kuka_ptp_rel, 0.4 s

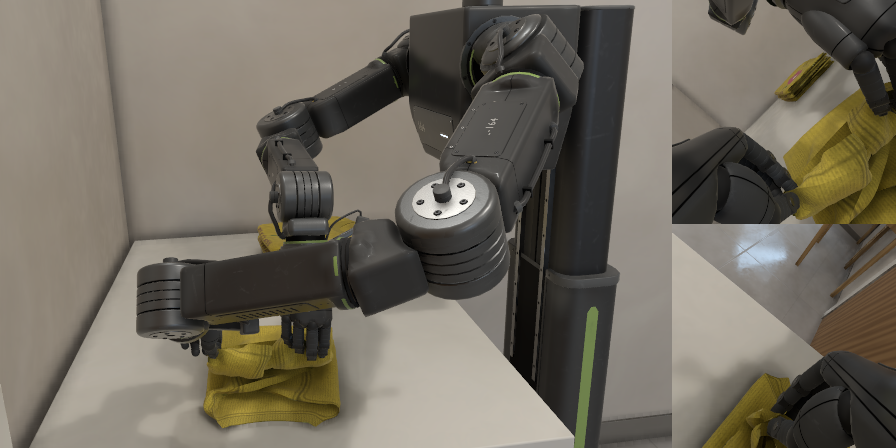R joints 66 -10 -96 81 64 -67 10, 346 200 76, -3 -32 -95, 10 94 -32, 0, tips 13 37 102, 16 50 106, 3 49 105, -11 42 103, -23 43 92. L joints 47 48 -62 75 -57 70 88, 487 196 80, -3 -32 -95, 11 94 -32, 0, tips 14 -39 102, 16 -50 106, 3 -46 104, -10 -43 103, -23 -44 92. Torso joints 756. Base. Camera 442 948 464, -16 -95 -28, -99 17 -2

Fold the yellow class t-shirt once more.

R: PTP_REL {A1 -0.49, A2 -2.72, A3 -0.79, A4 -4.12, A5 0.48, A6 -0.84, A7 -1.10}
L: PTP_REL {A1 -1.19, A2 -1.25, A3 1.02, A4 -4.17, A5 2.36, A6 2.03, A7 -3.81}
